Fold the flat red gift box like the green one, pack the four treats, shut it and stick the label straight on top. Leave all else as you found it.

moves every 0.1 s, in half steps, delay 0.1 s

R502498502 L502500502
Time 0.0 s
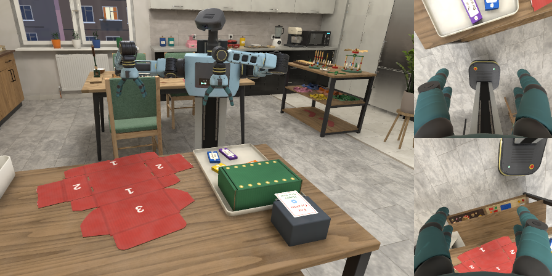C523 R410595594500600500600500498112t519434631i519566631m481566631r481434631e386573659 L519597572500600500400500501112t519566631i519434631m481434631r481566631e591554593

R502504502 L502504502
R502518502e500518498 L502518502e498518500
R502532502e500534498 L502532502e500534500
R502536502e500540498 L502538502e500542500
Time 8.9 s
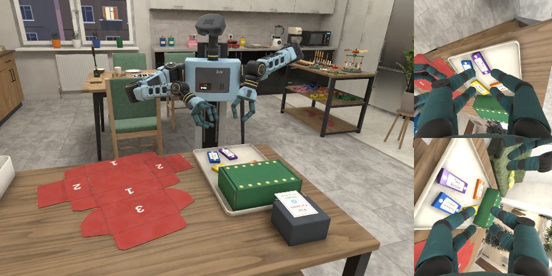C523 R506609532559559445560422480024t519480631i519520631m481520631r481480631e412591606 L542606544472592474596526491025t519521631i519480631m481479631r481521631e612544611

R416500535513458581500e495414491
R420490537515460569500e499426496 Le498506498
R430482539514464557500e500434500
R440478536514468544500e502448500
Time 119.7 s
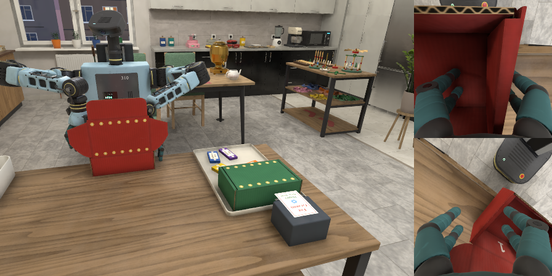C523 R385620500501600500556500583072t519455631i519544631m481544631r481455631e312558523 L443642513502600500596498526076t519546631i519454631m481455631r481546631e494563564

R505502507500402500500
R505504505500408500500 Lm500495500
R503512505500418500500
R503520505500432500500e503510496
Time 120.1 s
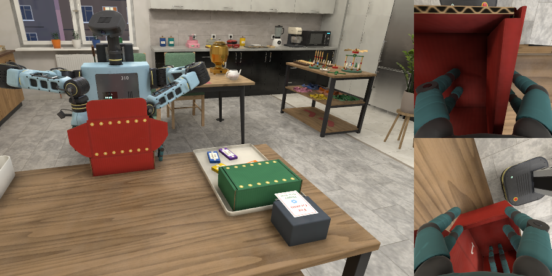C523 R386620501501600500499500600074t519455631i519545631m481545631r481455631e312560522 L443642513502600500596498526076t519546631i519454631m481455631r481546631e494563564

R502524502500456500500
R502522500
R502518500
R500520502 Lm500495500
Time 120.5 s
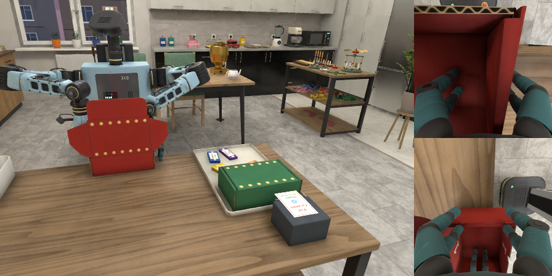C523 R386623501501600500474500597074t519455631i519545631m481545631r481455631e312562521 L443642514502600500596498526076t519546631i519454631m481455631r481546631e494563564

R500524500500500502500
R498526500 Lm500495500
R498528500r500501501 Li500510500
R498530500m500500502 Lm500495500
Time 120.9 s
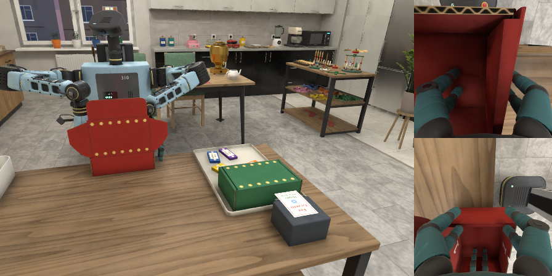C523 R386623502502600500474500597074t519455631i519545631m481545630r481454630e312562521 L444642514502600500596498527076t519546631i519453631m481454631r481546631e494563564

R498532500
Lm500495500
Rr500502502 Li500510501
hold
Rm500500503
R498530500
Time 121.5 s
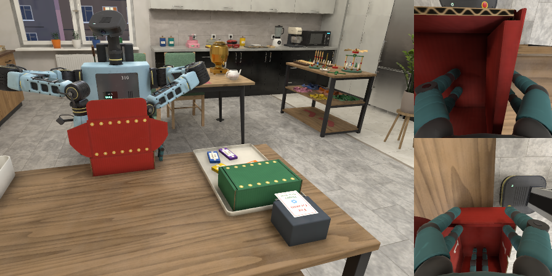C523 R386623502503600500474501597074t519455631i519545631m481545630r481454631e312563521 L444642514502600500596498527075t519546631i519454631m481454631r481546631e494563564

R498520500m500501503 L502514502
R501510496r500503502 L502512498
R505510477 L509510479
R510510455 L514510458
R515510437 L519512438i500509501m500497500
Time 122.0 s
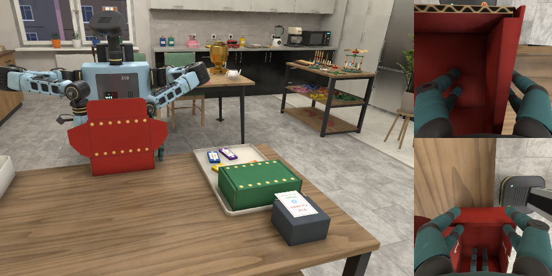C523 R387623501502600500474500597074t519455631i519545631m481547632r481457632e313563521 L444642513502600500596498526074t519546631i519455631m481452631r481546631e494563564

R518512430m500496500r500494500e542502486 L520512430i500506501
R518512430m500495500r500490500e542500488 L522512430i500503501m500501500
R517512434t500504500i500495500m500499500r500496499 L521512434i500501502m500502500
R513512453t500508500i500487500m500492500r500505499 L515512454i500499502m500503500
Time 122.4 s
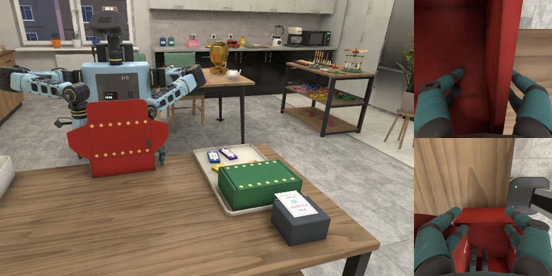C523 R389623490501600500473500596073t519455631i519545631m481548632r481463632e319563519 L447642502503600502597497525069t519546631i519461631m481449631r481546631e489566560

R506510475t500511500i500484499m500487500r500510499 L510512475i500498501m500504500
R501510490t500497500i500504500m500496499r500490500 Li500497501
Rt500493500m500497499r500486500 Li500497501
Rr500482500 Li500496501m500502500
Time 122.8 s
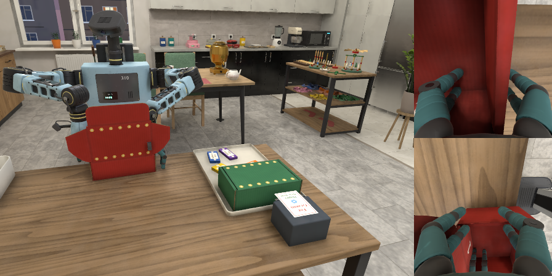C523 R391623484501600500473500596054t519463631i519534631m481545632r481467631e323563518 L448642496503600502597497526070t519546631i519459631m481452631r481546631e487568557

Rm500499499r500481499 Li500495501m500502500
R501504496r500482499 L502508498i500494500m500503500e491490495
R501494496r500484499e504488499 L502498498e493480495
R500480498e502474498 L500484500i500493500m500502501e493470495
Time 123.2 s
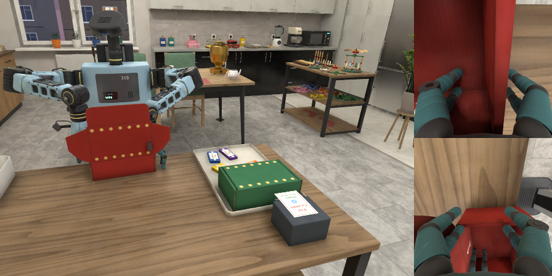C523 R391623484501600500473500596073t519455631i519544631m481545630r481453631e322563518 L449642497503600502597497526071t519546631i519458631m481453631r481546631e486567557

R500462502m500500501e502460500 L498468502i500494500e494460497
R499448506m500501501r500502500e502452500 L497450506i500497500m500500501e496452497
R499438506r500507500e502448500 L499438506i500501500m500499500e498446500
R500436502r500509500e504446499 L501436504e498446500
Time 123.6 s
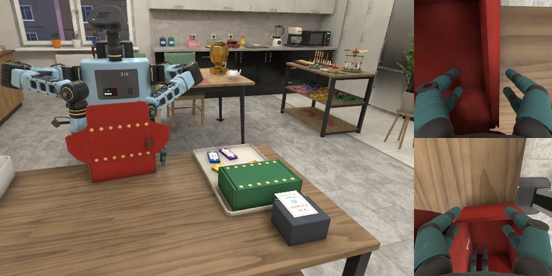C523 R391617484500600500474500597073t519455631i519544631m481545631r481446630e322555518 L448636496505600502596495526078t519546631i519452631m481455632r481546631e486558557

R500442500r500507501e504448499 L502442502e498448498
R500444500e504448499 L500444500e498450498
R500446502e502448498 L500446502e496450497
R499446504r500501500e502448498 L500446502e496450497
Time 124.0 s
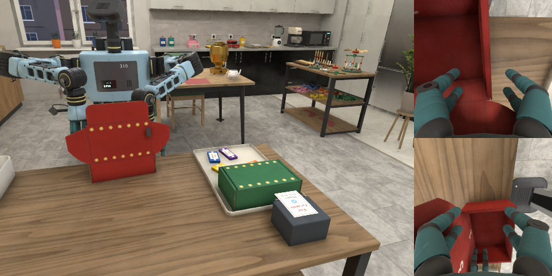C523 R391607484500600500474500597073t519455631i519545631m481545631r481454631e322547518 L449627496505600502596495526076t519546631i519453631m481454631r481546631e486550557

R499448504r500501500e502448498 L500448502e496448497
R500448502e504448499 L500448502e496448497
R500448502e504448499 L500448502e498450498
R500446502e504448499 L500446502e498450498
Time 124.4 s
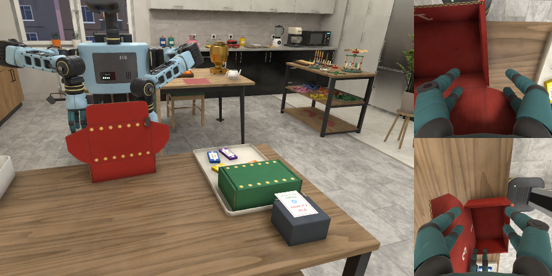C523 R391598484500600500474500597073t519455631i519545631m481545631r481455631e322538518 L449617496505600502596495526076t519546631i519453631m481454631r481546631e486541557

R500442502e502446498 L499444504e498448498
R500444502e502446498 L499444504e498446498
R499444504e504446499 L500444502e498446498
R499444504e504446499 L502442502e498446498
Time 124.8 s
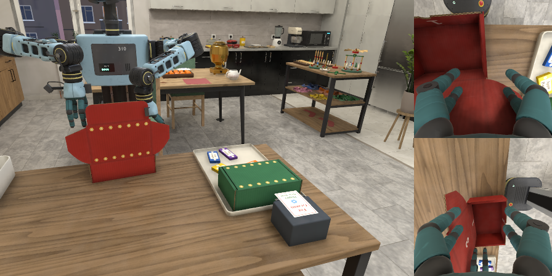C523 R391588484500600500474500597073t519455631i519545631m481545631r481455631e322528518 L448607496505600502596495526076t519546631i519453631m481454631r481546631e486531557

R500442502e504446499 L500442502e498446498
R500442502e504446499 L500442502e498446498
R500444502e504446499 L500446502e496448497
R499452504e504448499 L500452502e496450497
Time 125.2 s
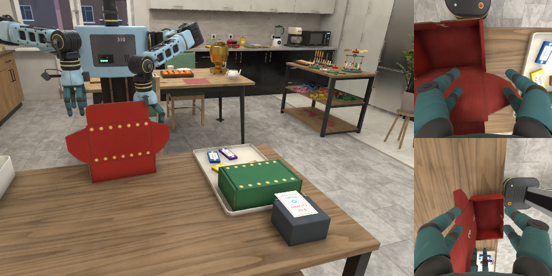C523 R391576484500600500474500597073t519455631i519545631m481545631r481455631e322515518 L449596496505600502596495526076t519546631i519453631m481454631r481546631e486518557

R500460502e504452499 L499460504e497456495
R500472502e504466499 L499472504e498468498
R500484502 L502484502
hold
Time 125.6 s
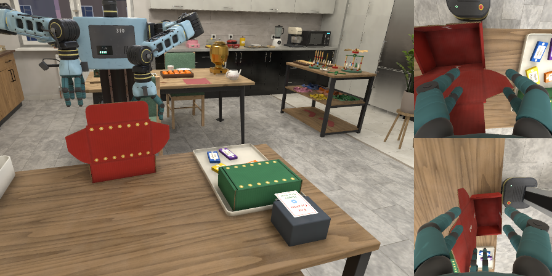C523 R391570484500600500474500597073t519455631i519545631m481545631r481455631e322509518 L448590496505600502596495526076t519546631i519453631m481454631r481546631e486512557

L500496502
hold
hold
hold
R487520537 L499504536500522502500
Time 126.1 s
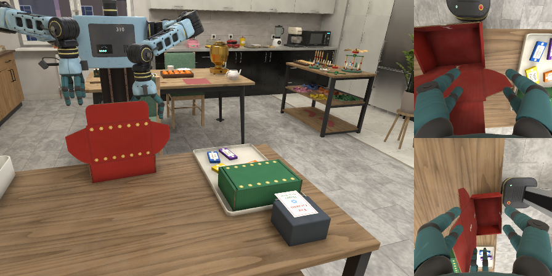C523 R391570484500600500474500597073t519455631i519545631m481545631r481455631e322508518 L449589496505600502596495526076t519546631i519453631m481454631r481546631e486512557

R472540569 L499510568499546504500
R463554594 L497514592499564506500
R462554598e447514515 L496512598499568506500e552494544
R467554592e458512512 L495512596501572506500e547496543
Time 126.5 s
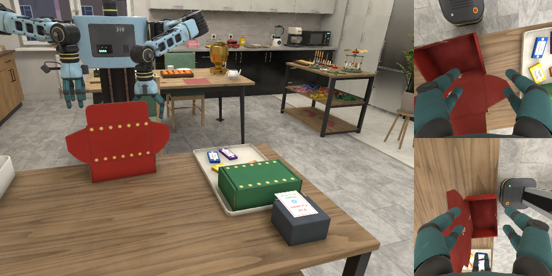C523 R387575492500600499474501597073t519455631i519545631m481545631r481455631e316510520 L448591505503600500600497505076t519546631i519453631m481454631r481546631e492511562

R468550582 L497510591501574504500e541498540
R474544573 L499510583504574503500e537502538
R477538563 L499508577502574502500e532502535
R478534557 L498508574502574500500e526502530
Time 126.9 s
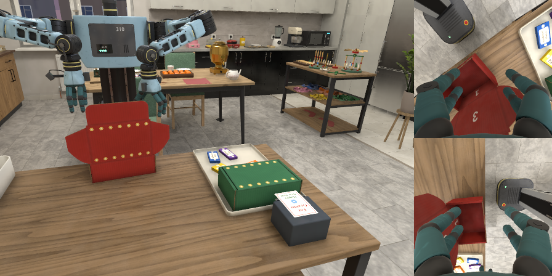C523 R382584507501600499474501597073t519455631i519545631m481545631r481455631e308512522 L448593521500600499592499461076t519546631i519453631m481454631r481546631e501510570

R478530554 L498506572502574500500e524500530
R481528552502498500500 L498506570502574500500
R481528550 L499506568502572500500
R481528548 L499506566502572500500
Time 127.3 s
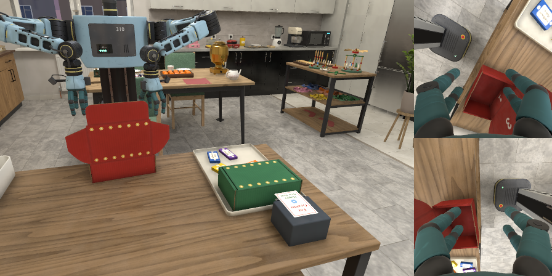C523 R378590517500600500474500597073t519455631i519545631m481545631r481455631e304514524 L447594533500600499565500424076t519546631i519453631m481454631r481546631e505511575

R484526544 L499506564500568500500
R488518531 L500502544500548500500
R494508517
hold
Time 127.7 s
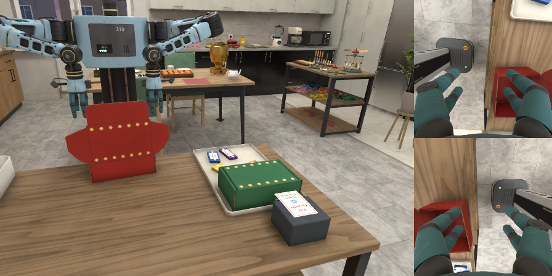C523 R375595525501600500473500596073t519455631i519545631m481545631r481455631e302517525 L447595545499600499528500404076t519546631i519453631m481454631r481546631e509512581

L500500502
hold
hold
hold
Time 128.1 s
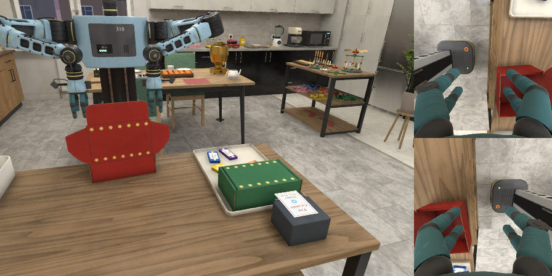C523 R375595525500600500473500596073t519455631i519545631m481545631r481455631e302517525 L447595545500600500527500404076t519546631i519453631m481454631r481546631e509512581

R499498504
R497498504
hold
hold
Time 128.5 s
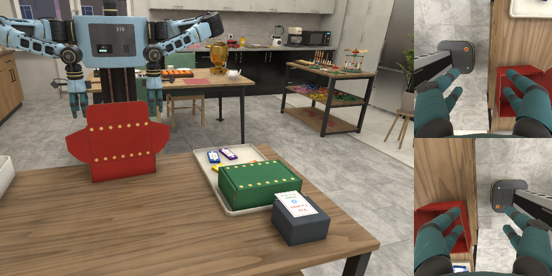C523 R375595525500600500473500596073t519455631i519545631m481545631r481455631e302517525 L447595545499600500527500404076t519546631i519453631m481454631r481546631e509512581

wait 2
L500500502500502500500t500503500i500498500m500497500r500503500
Lt500510501i500491501m500490501r500510501
Lt500516501i500485501m500484501r500516501
Lt500516500i500483500m500483500r500517500
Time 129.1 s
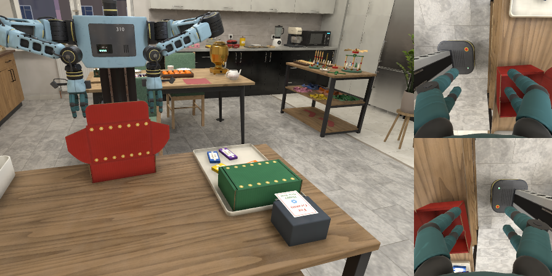C523 R375595525500600500473500596073t519455631i519545631m481545631r481455631e302517525 L447595545499600500526500404093t519555632i519446632m481446632r481554632e509512581

Lt500511499i500488499m500488499r500512499
hold
hold
hold
hold
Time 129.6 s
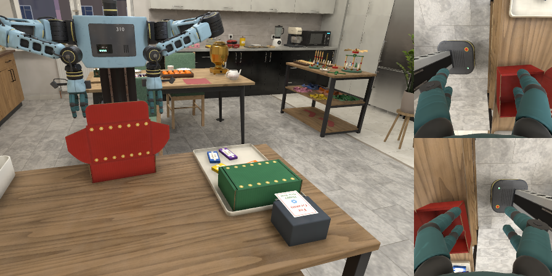C523 R375595525500600500473500596073t519455631i519545631m481545631r481455631e302517525 L447595545499600500526500404112t519566631i519434632m481434631r481566631e509512581

Rt500497501i500504501m500503501r500497501
Rt500490501i500511501m500510501r500490501
Rt500483500i500517500m500516500r500484500
Rt500483499i500517499m500517499r500483499
Rt500488499i500513499m500513499r500487499
Ri500507499
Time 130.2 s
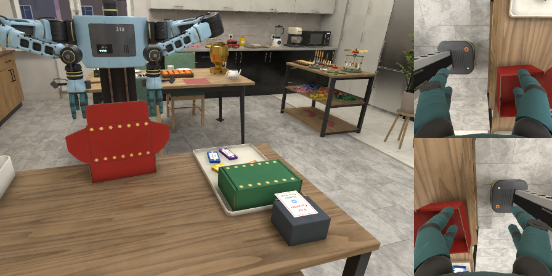C523 R375595525500600500473500596108t519437631i519561632m481561632r481439632e302517525 L447595545499600500526500404112t519566631i519434632m481434631r481566631e509512581

hold
hold
hold
B501504500
B504512500
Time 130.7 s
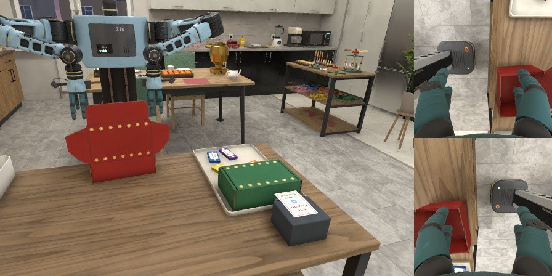C523 R375595525500600500473500596112t519434631i519566631m481566631r481433631e302517525 L447595545500600500526500404112t519566631i519434632m481434631r481566631e509512581

B507521500
B509529500
B512537500
B514544500
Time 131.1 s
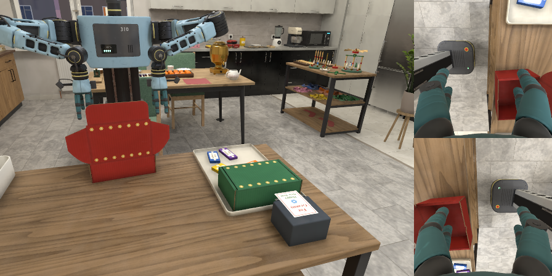C523 R382595525501600500473500596112t519434631i519566631m481566631r481433631e310517524 L455595544500600500526500404112t519566631i519434632m481434631r481566631e517512581

B516550500
B517555500
B519559500
B520563500
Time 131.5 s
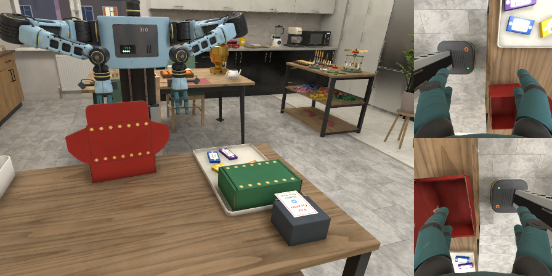C523 R408595524501600500473500596112t519434631i519566631m481566631r481433631e339517523 L481595543500600500526500404112t519566631i519434632m481434631r481566631e546512579

B521565500
B521566500
B521565500
B520564500
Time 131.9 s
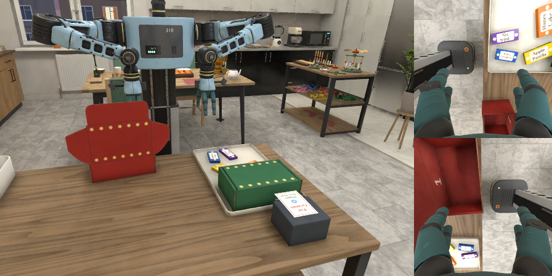C523 R434595523500600500473500596112t519434631i519566631m481566631r481433631e361517522 L507595542499600500526500404112t519566631i519434632m481434631r481566631e568512578

B519561500
B518558500
B517553500
B516547500
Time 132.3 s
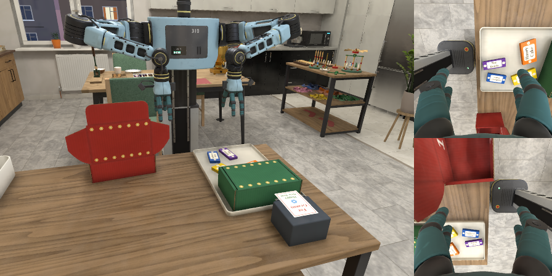C523 R466595522500600500473500596112t519434631i519566631m481566631r481433631e395517521 L538595541499600500526500404112t519566631i519434632m481434631r481566631e602512577

L496498501 B513541500
B511534500
B508526500
B506517500
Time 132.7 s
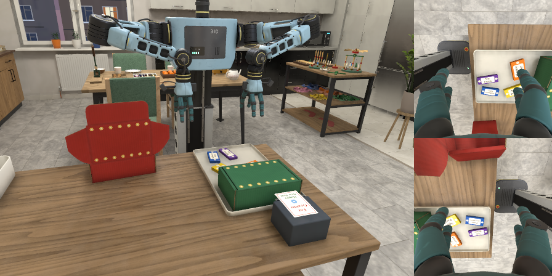C523 R483595521500600500473500596112t519434631i519566631m481566631r481433631e411517520 L556595540499600500526500404112t519566631i519434632m481434631r481566631e618512576

B503509500
hold
hold
hold
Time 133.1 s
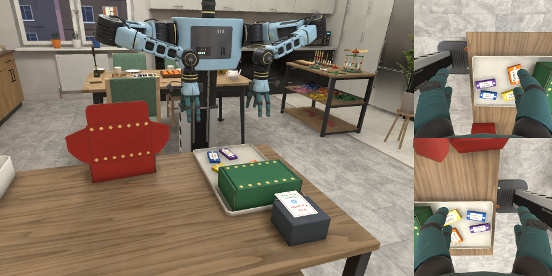C523 R487595521500600500473500596112t519434631i519566631m481566631r481433631e413517520 L560595540499600500526500404112t519566631i519434632m481434631r481566631e621512576

hold
hold
R514512502500524500500t500507500i500493500m500493500r500508500 L499512482500496500500t500493500i500507500m500507500r500493500
R524524499500548500500t500512500i500488500m500488500r500512500 L491524460500490500500t500488500i500512500m500512500r500488500
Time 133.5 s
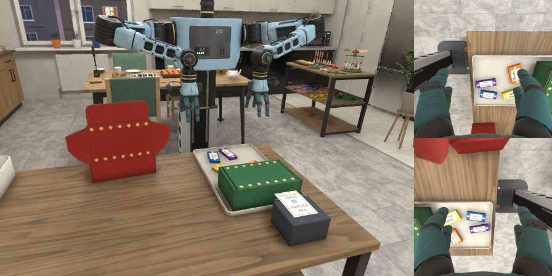C523 R486595521500600500473500596112t519434631i519566631m481566631r481433631e413517520 L559595540499600500526500404112t519566631i519434632m481434631r481566631e621512576

R533534498500564500500t500512500m500489500r500511500 L487534446500488500500t500489500r500488500
R536536499500568500500t500511500i500489500m500489500r500510500 L486536441500486500500t500489499i500510499m500510499r500489499
R538536499498570500500t500511500i500489500m500489500r500511500 L488536444498486500500t500490499i500510499m500510499r500490499
R538534501498570500500t500511500i500489500m500489500r500511500e545522480 L487536446498486500500t500497501i500505501m500505501r500494501
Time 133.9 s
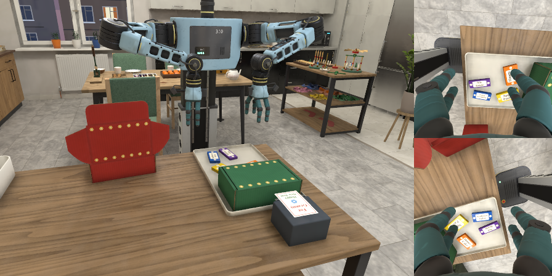C523 R492601520500600501512499599088t519449631i519553631m481553631r481447632e421521516 L557601530500600501534501406087t519551631i519447632m481447631r481552631e615515567

R536534503498570500500t500510500i500489500m500489500r500510500e545520482 L489536446498486500500t500484500i500524499m500525499r500475499
R534536501498570500500t500504500i500496500m500491500r500509500 L488534444498486500500t500495500i500506500m500506500r500493500
R534536501498570500500t500504500i500496500m500496500r500504500 L488534444498486500500t500482498i500524497m500524497r500476497e467522465
R536534499498570498500i500496500m500497500r500504500 L488534442498488500500t500506499i500492499m500492499r500509499e461520462
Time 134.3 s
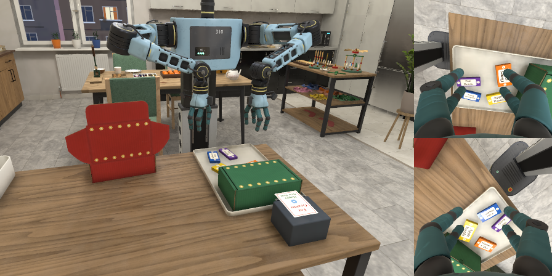C523 R498607520500600500548500588067t519459631i519543632m481542632r481457632e427524514 L555607522500600501541501409061t519540631i519462632m481463632r481536631e611519562

R536534499500570498500t500504500i500494500m500495500r500505500 L488536444498488500500t500507500r500510500
R536536501500570498500t500514498i500480497m500480497r500520497 L488536444498486500500
R534536501500570500500t500504499i500494499m500494499r500506499 L488536444498486500500m500493500
R536536501498570500500t500497500i500503500m500504500r500496500 L490536444498486500500
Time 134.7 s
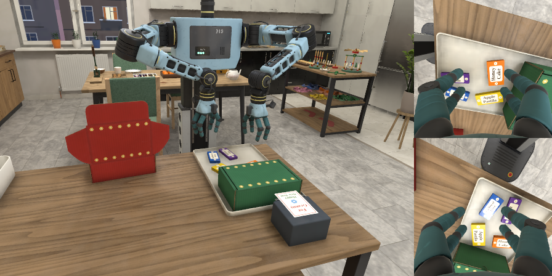C523 R505613520500600501580500560055t519464631i519536631m481535631r481465631e434529512 L553613511500600501548501412071t519544631i519457631m481457631r481542631e604523556

R536534499498570500500t500492501 L490536444498488500500r500502500
R535532499498566500500 L489532448498488500500
R522522501498544500500r500497500 L491522464
R510510501498522498500 L496510483498496500500
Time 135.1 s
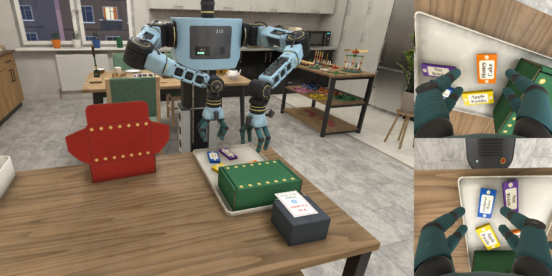C523 R512620519499600501599501516060t519462631i519538631m481538631r481462631e442537512 L551621499500600501555501417074t519545631i519455631m481455631r481545631e595530550

R502502502
hold
R499500504500500500500
R500504502t500501500i500499500m500499500r500501500 L500504502
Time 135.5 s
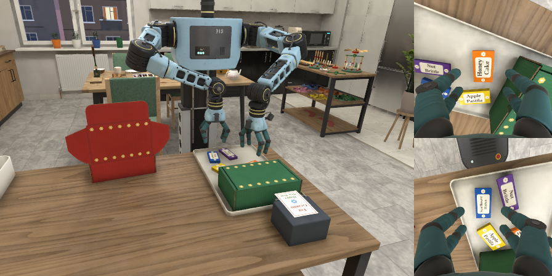C523 R513621519500600500599500511061t519461631i519538631m481539631r481461631e442537512 L551621498500600500556500417074t519545631i519455631m481455631r481545631e594531550

R500528502t500505499i500493499m500493499r500507499 L500528500
R502554502t500501500i500499500m500499500r500501500 L500554500
R501564504500502500500e520530505 L502564500e475536494
R501560504m500502500 L502560502
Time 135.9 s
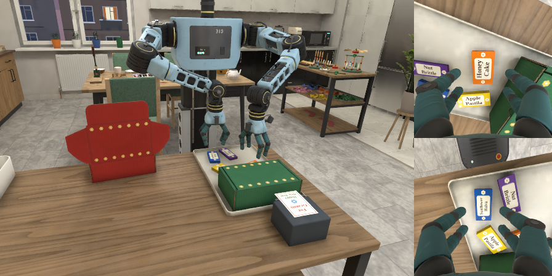C523 R513626519500600500599500511054t519464631i519535631m481536631r481464631e443539513 L551626498500600500556500417074t519545631i519455631m481455631r481545631e593533550

R499552504 L502552502
R499550504 L502550502
R500548502 L500550502
R500546502 L500546502
